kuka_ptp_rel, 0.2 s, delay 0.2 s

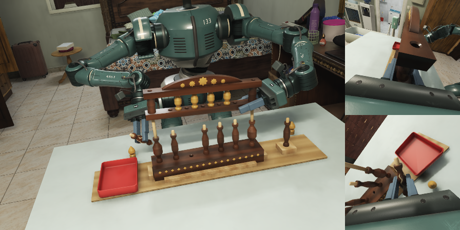R joints 66 61 -74 117 35 -72 -82, 542 -281 100, 70 -12 -70, -46 -82 -32, 20. L joints 86 25 -94 50 -13 64 -90, 617 33 197, 0 -96 -28, -100 0 0, 33. Torso joints 338. Base. Camera 1441 -247 623, -89 8 -45, 14 98 -11

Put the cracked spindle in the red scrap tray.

R: PTP_REL {A1 1.27, A2 -2.19, A3 1.49, A4 -8.80, A5 8.41, A6 -1.16, A7 -3.10}
R: GRIP(0.0)
L: PTP_REL {A1 0.01, A2 0.01, A3 -0.01, A4 0.05, A5 -0.01, A6 -0.04, A7 0.02}
L: GRIP(0.0)
